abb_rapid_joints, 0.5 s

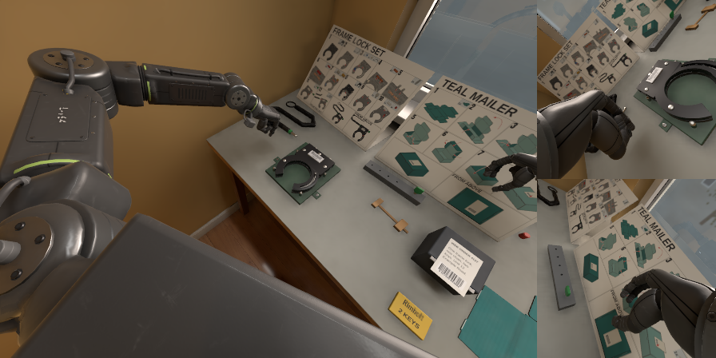R joints 108 67 -122 89 92 -37 12, 584 -386 951, 1 3 -100, 98 18 2, 30, tips 13 18 105, 20 61 105, 5 61 105, -8 34 55, -18 32 50. L joints 94 55 -114 96 90 -32 0, 563 220 892, 0 0 -100, -76 65 0, 0, tips 17 -37 67, 15 -40 104, 5 -37 63, -8 -34 56, -19 -32 50. Torso joints 712. Base. Camera 118 28 1368, 49 22 -84, 40 -91 0
T_ROB_R: MoveAbsJ [107.9,67.2,-122.2,88.6,91.6,-36.8,12.0], vmax, fine, tool0;
T_ROB_R: g_MoveTo 30.3;
T_ROB_R: Set_thumb [12.9,17.8,104.8];
T_ROB_R: Set_index [20.2,60.6,104.9];
T_ROB_R: Set_middle [5.2,60.7,105.1];
T_ROB_R: Set_ring [-7.9,34.2,55.4];
T_ROB_R: Set_little [-17.7,32.5,49.8];
T_ROB_L: MoveAbsJ [93.8,55.0,-113.6,95.7,90.3,-32.4,-0.2], vmax, fine, tool0;
T_ROB_L: g_MoveTo 0.0;
T_ROB_L: Set_thumb [17.5,-37.2,67.4];
T_ROB_L: Set_index [14.8,-40.5,104.4];
T_ROB_L: Set_middle [5.2,-36.9,62.8];
T_ROB_L: Set_ring [-8.4,-34.1,55.9];
T_ROB_L: Set_little [-18.6,-32.3,50.4];
Set_torso [711.9];
Set_base [0.0,0.0,0.0];

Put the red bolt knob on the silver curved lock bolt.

T_ROB_R: MoveAbsJ [106.2,71.9,-121.2,73.0,97.3,-38.7,4.5], vmax, fine, tool0;
T_ROB_R: g_MoveTo 29.7;
T_ROB_R: Set_thumb [12.9,17.9,104.9];
T_ROB_R: Set_index [20.1,60.2,105.4];
T_ROB_R: Set_middle [5.2,60.4,105.5];
T_ROB_R: Set_ring [-7.9,34.2,54.9];
T_ROB_R: Set_little [-17.5,32.5,49.9];
T_ROB_L: Set_thumb [18.1,-36.9,67.7];
T_ROB_L: Set_index [14.8,-40.6,104.4];
T_ROB_L: Set_middle [5.3,-36.9,62.7];
T_ROB_L: Set_ring [-8.5,-33.5,56.5];
T_ROB_L: Set_little [-19.3,-32.7,51.0];
Set_base [0.0,0.1,0.0];
